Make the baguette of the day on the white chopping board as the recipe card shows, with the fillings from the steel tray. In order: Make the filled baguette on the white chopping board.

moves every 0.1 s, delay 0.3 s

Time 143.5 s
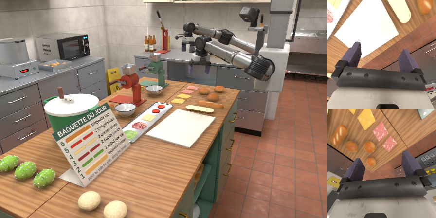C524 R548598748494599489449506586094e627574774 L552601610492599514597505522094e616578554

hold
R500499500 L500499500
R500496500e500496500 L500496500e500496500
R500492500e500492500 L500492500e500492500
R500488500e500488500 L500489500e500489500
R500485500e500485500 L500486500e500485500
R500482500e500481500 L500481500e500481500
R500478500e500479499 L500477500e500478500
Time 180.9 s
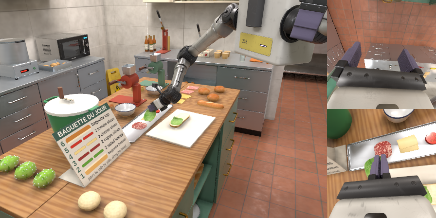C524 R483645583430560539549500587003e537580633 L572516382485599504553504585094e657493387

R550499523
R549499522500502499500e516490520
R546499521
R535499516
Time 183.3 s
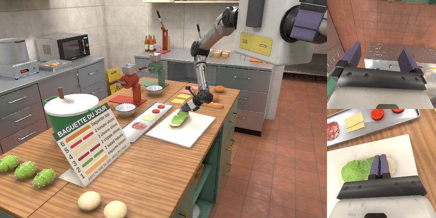C524 R531662616433561542553500585003e559575654 L572516382485599504553504585094e657493387

hold
R500500500
hold
hold
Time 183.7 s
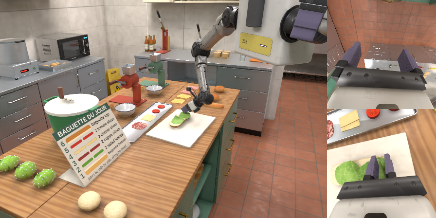C524 R532664618433561542554500584020e560576654 L572516382485599504553505585094e657493387

hold
R498491499
R494482497500499500510
R479482489500498500500
R464488480500497500500
R454495472500497501500e480506486
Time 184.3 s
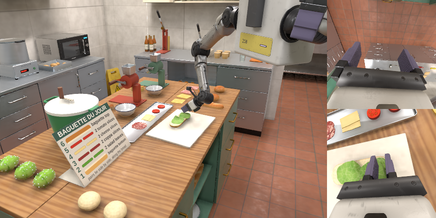C524 R532662617433561542553500585020e560575654 L572516382485599504553504585094e657493387

R451499472500497501500
R450502472500497501500
R451502472500497500500
R451502471500496500500
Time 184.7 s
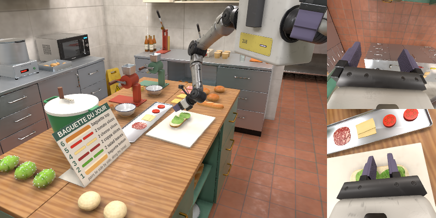C524 R516658609431561540550500587030e555574652 L572516382485599504553504585094e657493388

R451502471500496501500
R451502472500496501500
R452502472500497501500
R452502472500497501500
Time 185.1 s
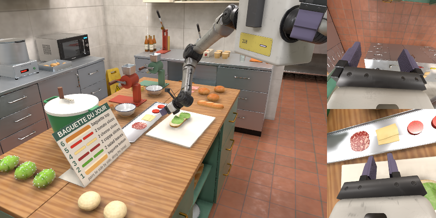C524 R495658597429560536546500589030e547579643 L572516382485599504553505585094e657493388

R454502473500497500500
R464502479500497500500e482503475
R476501486
R489501493500499500500
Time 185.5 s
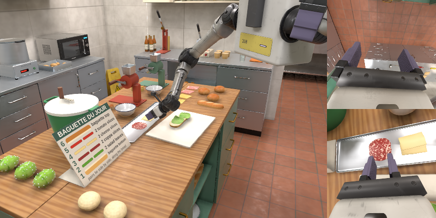C524 R475660586427559533542500591030e539584631 L572516382485599504553505585094e657493388

R497500498
hold
hold
hold
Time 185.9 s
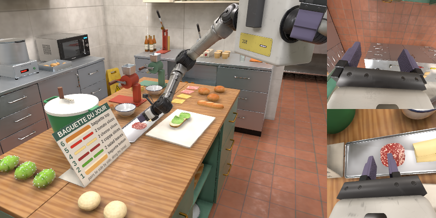C524 R466660580426559532540500592030e533585623 L572516382485599504553505585094e657493388

hold
R493505503501500500500
R484510507
R472516512501499500500
R465521516501499500500
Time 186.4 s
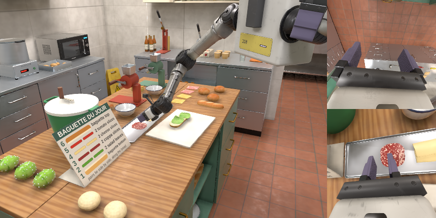C524 R466660581426559532539500592030e533585623 L572516382485599504553504585094e657493388

R469522514
R479520509
R490517505
R497514502
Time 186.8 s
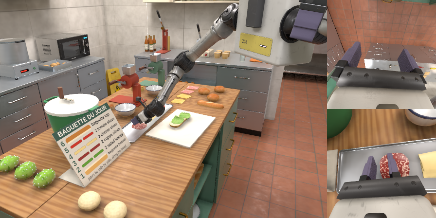C524 R454668586426559532539498592030e531586617 L572516382485599504553505585094e657493388

hold
R501503500501500500500
hold
R501502500500500499470
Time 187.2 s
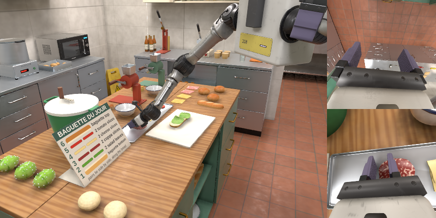C524 R449674588426558532539498592030e530589609 L572516382485599504553505585094e657493388

hold
hold
hold
hold
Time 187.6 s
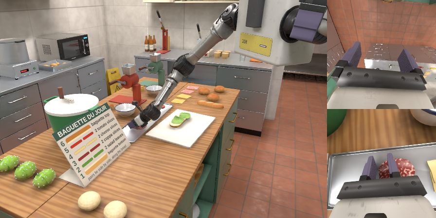C524 R449674588426559533539497592030e530589608 L572516382485599504553505585094e657493388

hold
hold
hold
hold
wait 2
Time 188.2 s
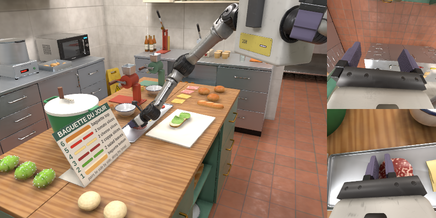C524 R449674589426559533539497592014e530589608 L572516382485599504553504585094e657493388

R502503499
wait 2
R502495500
R503484502499500500500
R502468505
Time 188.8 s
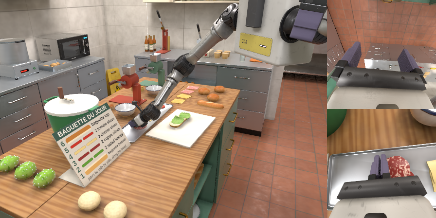C524 R449674588426558533539498592003e530589608 L572516382485599504553504585094e657493388

R503457508
R509453509499501501500
R518456512
R531466516499502500500e509476540
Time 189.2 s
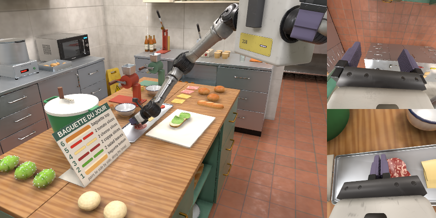C524 R450667589426559532539498592003e530586615 L572516382485599504553504585094e657493388

R541478520499503499500
R547489521500504499500
R549496521500505500500
R549499520500505500500
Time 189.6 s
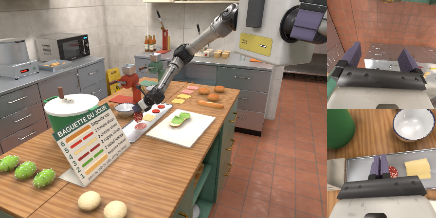C524 R458649594426559533540500592002e532576633 L572516382485599504553504585094e657493388

R550499521500505499500
R550499521500505499500
R550499521500504500500
R550500520500504500500
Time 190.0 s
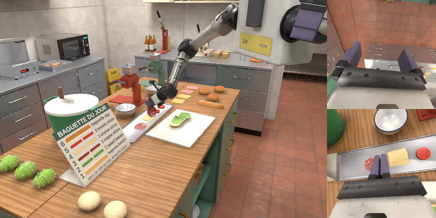C524 R478646602428560537546500589002e540571645 L572516382485599504553504585094e657493387

R549500520500504499500
R549499520500505499500
R549498521500505499500
R548499520500505500500e512490512
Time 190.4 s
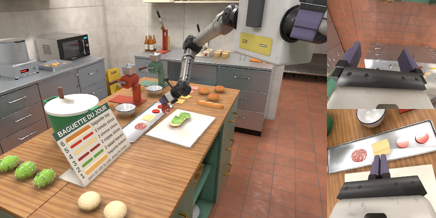C524 R499646611431560541551500586002e548567653 L572516382485599504553504585094e657493387

R545499519500504500500e510491510
R535499515500503500500
R524500510500502499500
R512500505
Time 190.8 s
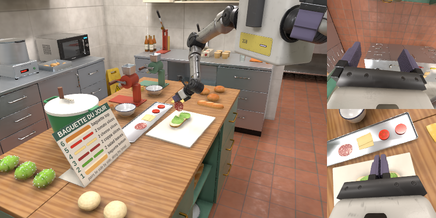C524 R519645619435561545556500583002e554563659 L572516382485599504553504585094e657493387

R504500502500501500500
R500500500
hold
hold
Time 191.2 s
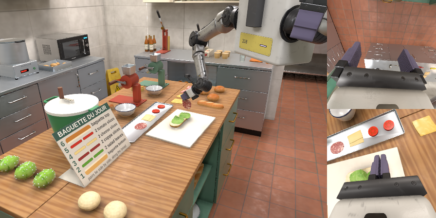C524 R530645623436561546558500581002e557561662 L572516382485599504553504585094e657493388

hold
R498507497
R496514494
R494519488
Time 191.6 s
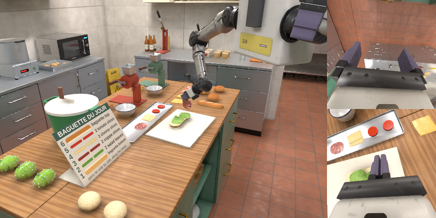C524 R530645623436561547559500581002e557561662 L572516382485599504553505585094e657493387

R492521485
R490521483
R490520482
R490519481
